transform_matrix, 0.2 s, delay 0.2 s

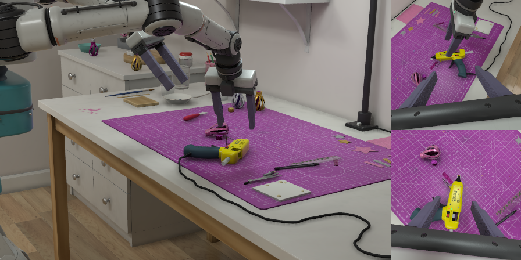R 677 -159 854, 33 27 -90, 63 -78 0, 78. L 552 -43 960, 40 -49 -77, -77 -63 0, 96. Camera -322 -1575 1310, 50 82 -27, 85 -52 1
right matrix: 0.704 0.626 0.334 0.677 0.567 -0.779 0.266 -0.159 0.427 0.002 -0.904 0.854; gripper: 0.078
left matrix: 0.487 -0.774 0.404 0.552 -0.598 -0.633 -0.492 -0.043 0.637 -0.002 -0.771 0.960; gripper: 0.096

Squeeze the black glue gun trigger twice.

right matrix: 0.702 0.632 0.329 0.664 0.573 -0.775 0.268 -0.170 0.424 0.000 -0.906 0.901
left matrix: 0.487 -0.774 0.405 0.551 -0.598 -0.633 -0.492 -0.043 0.637 -0.003 -0.771 0.960
